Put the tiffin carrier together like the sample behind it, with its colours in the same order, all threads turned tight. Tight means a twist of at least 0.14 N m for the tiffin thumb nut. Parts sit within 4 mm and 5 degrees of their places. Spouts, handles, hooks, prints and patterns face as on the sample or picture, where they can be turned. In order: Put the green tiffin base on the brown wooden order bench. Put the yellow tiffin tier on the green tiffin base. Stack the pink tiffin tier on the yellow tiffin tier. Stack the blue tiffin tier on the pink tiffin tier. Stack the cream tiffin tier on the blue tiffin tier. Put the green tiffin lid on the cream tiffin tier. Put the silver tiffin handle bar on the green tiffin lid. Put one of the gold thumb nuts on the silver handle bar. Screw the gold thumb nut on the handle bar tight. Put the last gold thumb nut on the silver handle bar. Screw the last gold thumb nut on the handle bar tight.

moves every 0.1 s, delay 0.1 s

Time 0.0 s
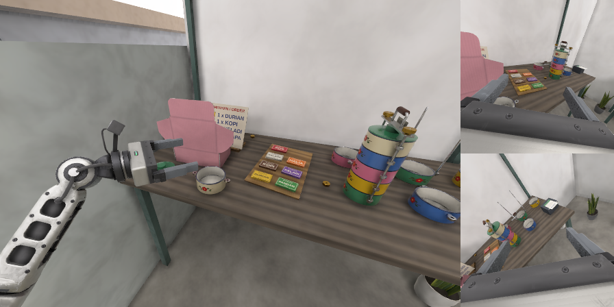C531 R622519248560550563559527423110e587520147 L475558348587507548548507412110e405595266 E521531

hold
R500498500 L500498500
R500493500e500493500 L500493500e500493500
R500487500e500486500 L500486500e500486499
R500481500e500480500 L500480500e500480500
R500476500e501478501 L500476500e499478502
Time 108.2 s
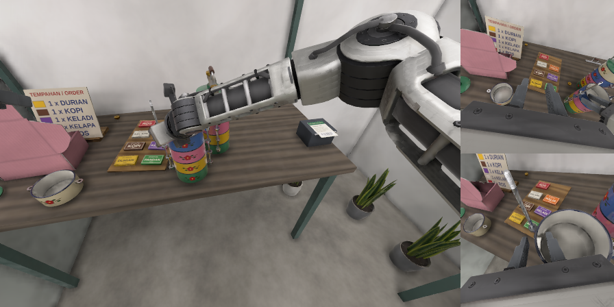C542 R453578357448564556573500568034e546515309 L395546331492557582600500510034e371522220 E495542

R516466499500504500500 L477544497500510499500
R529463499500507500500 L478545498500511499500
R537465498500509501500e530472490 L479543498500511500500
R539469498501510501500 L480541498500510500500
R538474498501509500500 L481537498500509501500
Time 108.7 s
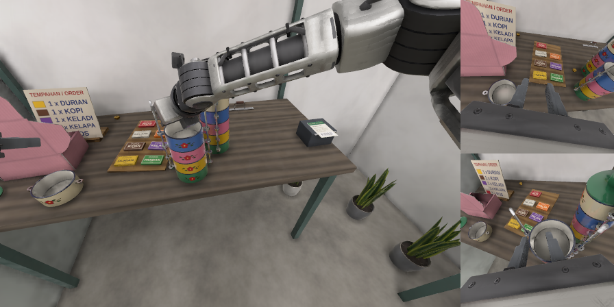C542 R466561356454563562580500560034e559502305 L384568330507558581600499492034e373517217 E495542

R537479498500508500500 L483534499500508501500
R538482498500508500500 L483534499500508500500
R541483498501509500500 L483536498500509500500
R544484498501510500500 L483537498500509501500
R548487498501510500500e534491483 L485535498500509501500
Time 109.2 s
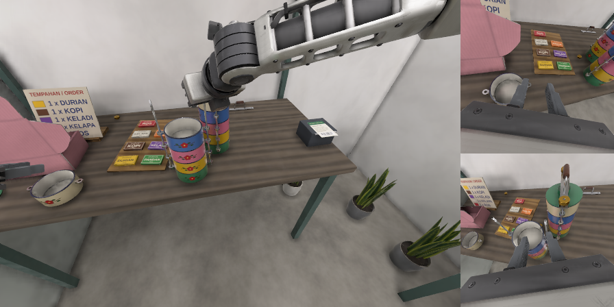C542 R487550355464562570589500546034e576495298 L374587330519557580597499477034e371529220 E495542

R552490497501510501500e536493480 L486530498500508500500
R554493496501511501500 L489522499501506500500
R555496496500511500500 L493515499501504501500
R555498497500510500500 L497508499
R555499496501510500500
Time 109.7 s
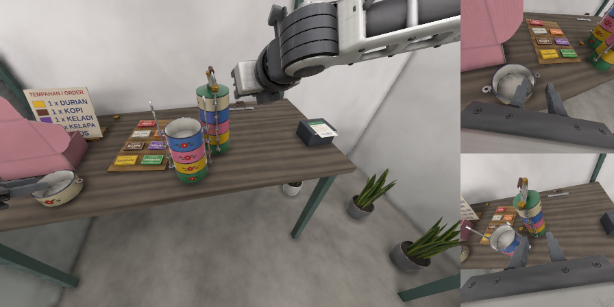C542 R516545353477560576596500528034e597495287 L368600329527557578594500466034e370534225 E495542

R555500496501510500500
R555501496501511499500e533513474 L500500500
R554500496501511499500e533520474
R554500496501510500500e533528473
R555501496500510500500e531531472
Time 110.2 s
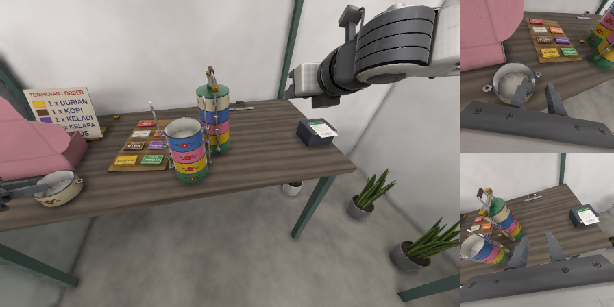C542 R549545350494559581600500508034e616506272 L368600329527557577594500466034e370534225 E495542

R554500496501510500500e525533473
R548500496501509500500e519530475
R540500497500508500500
R530499498500506500500
R520500498501504499500
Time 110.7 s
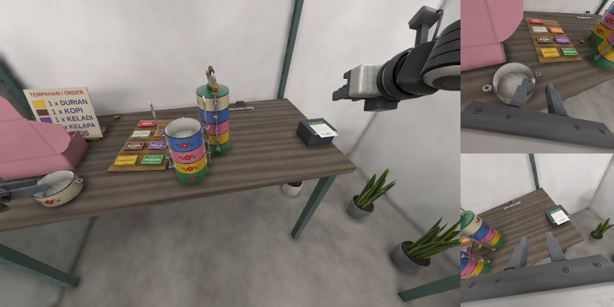C542 R571545348505558581600501493034e626520259 L368600329527557577594500467034e370534225 E495542

R510500499
R503500500500501500500
hold
hold
hold
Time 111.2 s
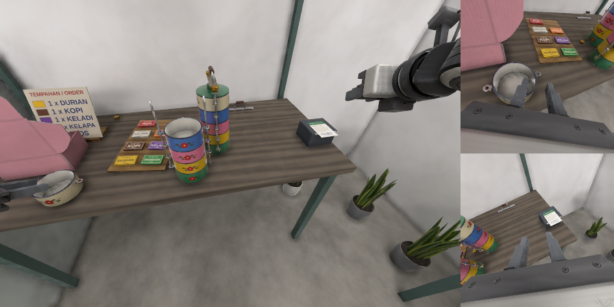C542 R575545348508557581600500490034e626522258 L368600329527557577594500467034e370534225 E495542

L499500499
L497500492
L495500484
L495500483
L495500487
L497500493
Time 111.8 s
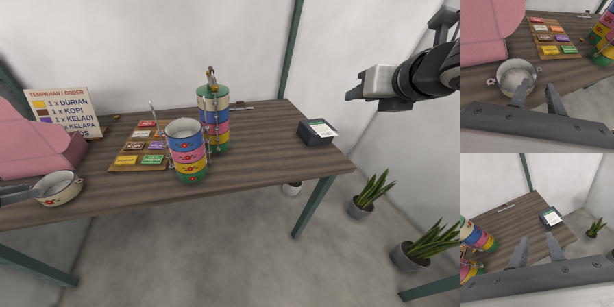C542 R575545348508557582600500490034e626522258 L366600323527557577594500467034e371532221 E495542

hold
L500500500
L500500500
hold
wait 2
Re500500501 Le500505498
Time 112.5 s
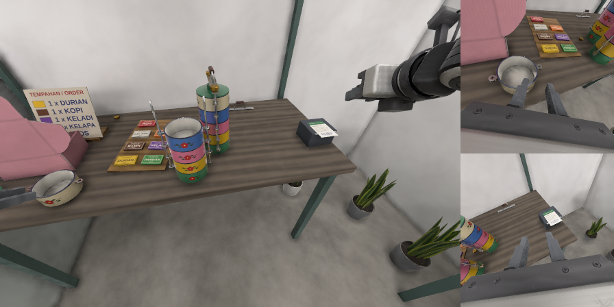C542 R575545348508557581600500491034e626522258 L366600322527557577594500467034e371531221 E495542

hold
hold
Re500499500 Le500505498
hold
Re500499500 Le500506497
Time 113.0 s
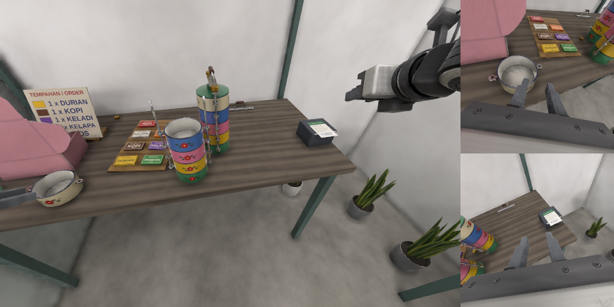C542 R575545348508557582600500490034e626521258 L366600322527557578594501467034e371534220 E495542

hold
hold
Re500500501 Le500505498
hold
Le501505499
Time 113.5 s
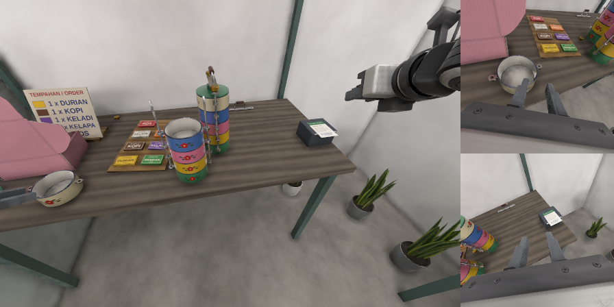C542 R575545348508557581600500490034e626522258 L366600322527557578594500467034e371536218 E495542

hold
hold
hold
L503504508
L506509518
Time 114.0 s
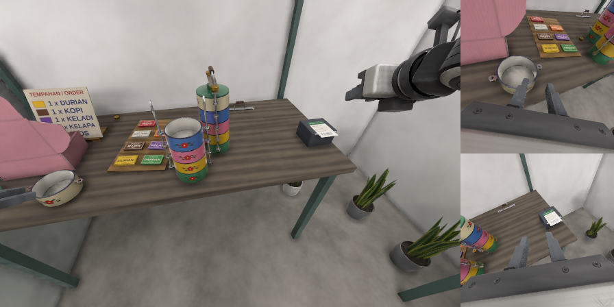C542 R575545348508557582600500490034e626522258 L367601324527557577594500467034e371536219 E495542

L509513529
L511516534499501500500
L512520532
L510522527
L506522516
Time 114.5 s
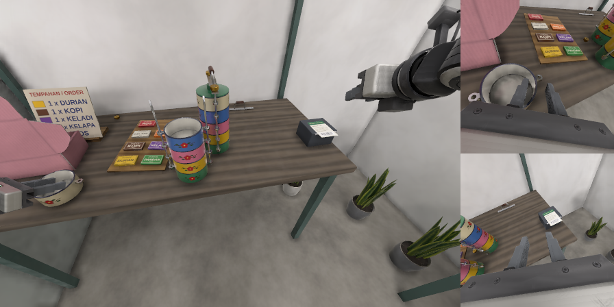C542 R575545348508557581600500490034e626521258 L372611340528558577594500465034e371537239 E495542

L502520506
L500516501
L500511500
L500506500
hold
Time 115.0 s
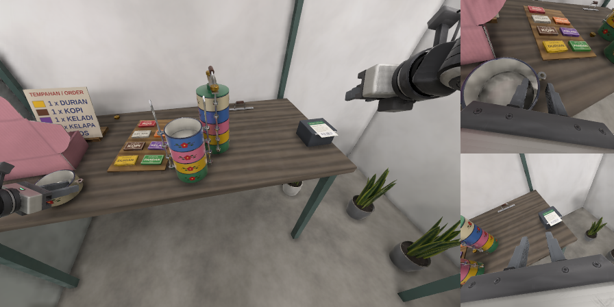C542 R575545348508557581600500491034e626521258 L372618341528558577594500466034e372541244 E495542

L500500500
hold
L500500500500500500466
hold
hold
hold
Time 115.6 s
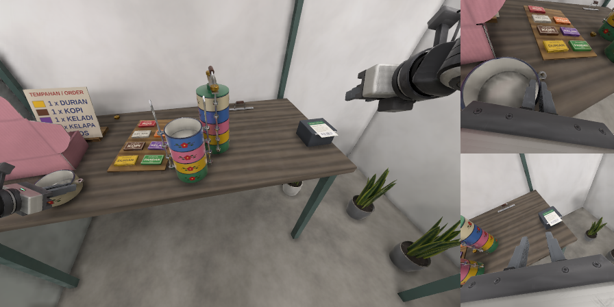C542 R575545348508557582600500491034e626521258 L372618341528558577594500466008e372541244 E495542

hold
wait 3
L500498500
L500488500
L501475501
L505462503
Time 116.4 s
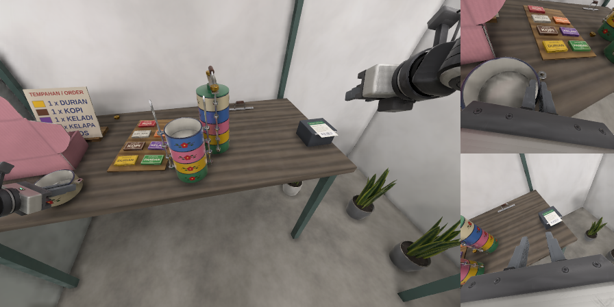C542 R575545348508557581600500490034e626521258 L373614341528558576594500466008e372538242 E495542

L511456506
L520455510e498491487
L527458512e499494491
L531459511e498496493
L532459509e500495495
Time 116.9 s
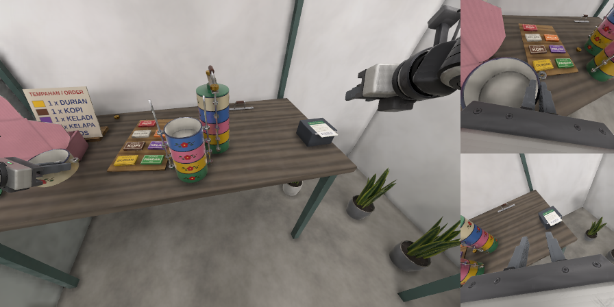C542 R575545348508557582600500490034e626521258 L382592345528558577594500466008e371533236 E495542

L533460506500501500500e500495497
L533460503
L534461500
L535461498
L535462496
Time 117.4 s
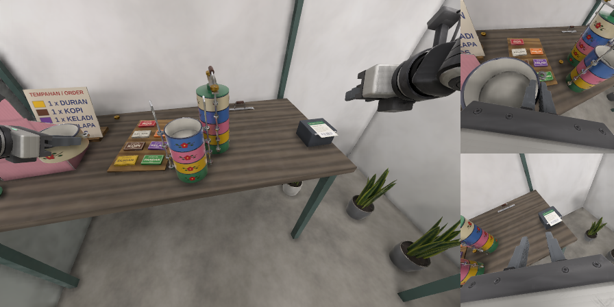C542 R575545348508557581600500490034e626521258 L401571347529558576594500465008e371530234 E495542

L536463494
L536464491
L536465488
L537466485500501500500
L536468484
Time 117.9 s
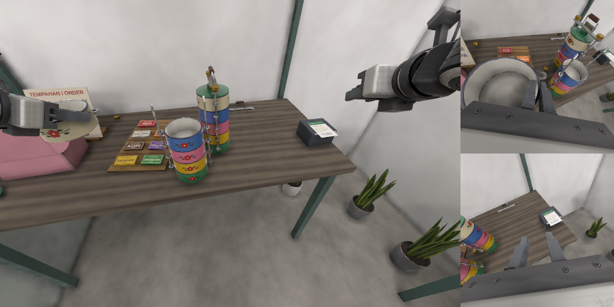C542 R575545348508557581600500490034e626522258 L422549341529558576594500465008e371527236 E495542

L532472485
L527476487
L520482490
L514487493
L507493497
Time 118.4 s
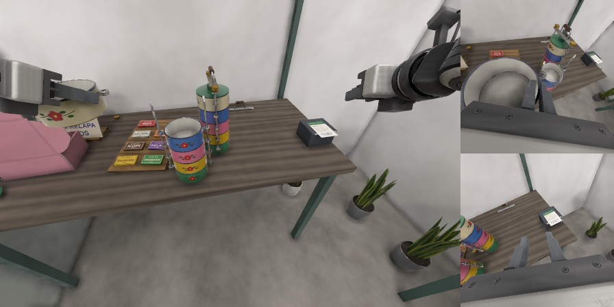C542 R575545348508557581600500490034e626522258 L435538334529558576593500464008e372522240 E495542

hold
L500500500
L500500500
L502500501
L510500507e503489509
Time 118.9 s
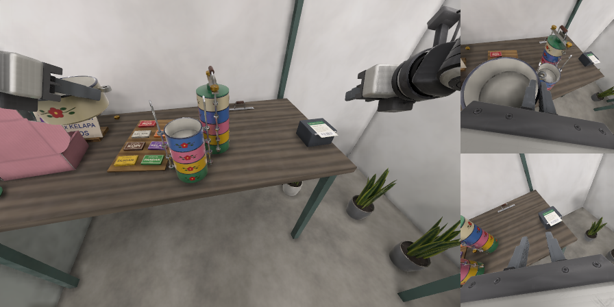C542 R575545348508557581600500491034e626522258 L436537334529558576593500464008e372521240 E495542

L520500514e507482520
L532499522500501501500e513476533
L540500527e520473542
L543500529e526474545
L544500529e530478544
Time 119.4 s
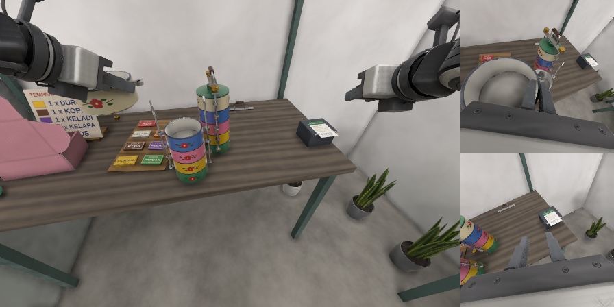C542 R575545348508557581600500490034e626522258 L453538346530559575593500463008e381509259 E495542

L544499529e533482542
L544499529500501501500e535486540
L543502529e537490538
L540507526e535495533
L525520517e523504523
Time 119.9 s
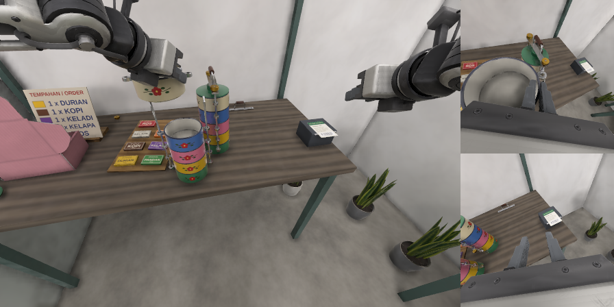C542 R575545348508557581600500490034e626521258 L478540362530559575593501462008e400502280 E495542

L510530507e508512513
L501528502e500513507
L500520500e499509504
L500510499
hold
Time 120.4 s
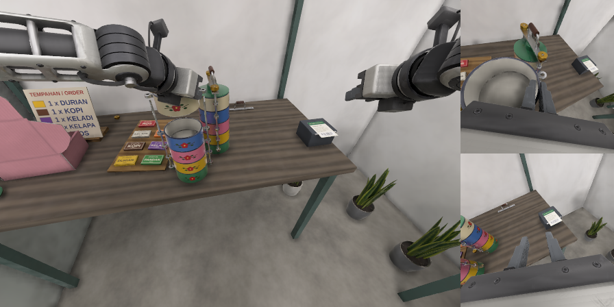C542 R575545348508557581600500490034e626521258 L480551363530559575593501462008e402507284 E495542

L499499500
hold
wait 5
L499501501
L499503501
L499505500
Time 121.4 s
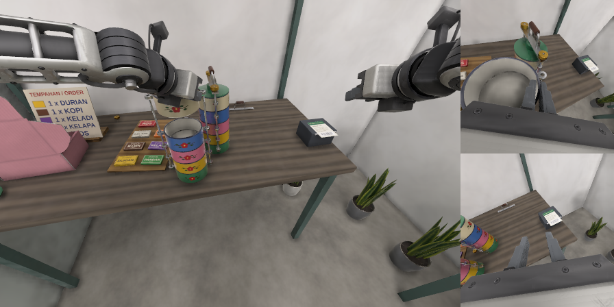C542 R575545348508557581600500490034e626522258 L479552363530559575593500462008e402507284 E495542

L500505499
L500505499
L500506500
L500506500
L500505500
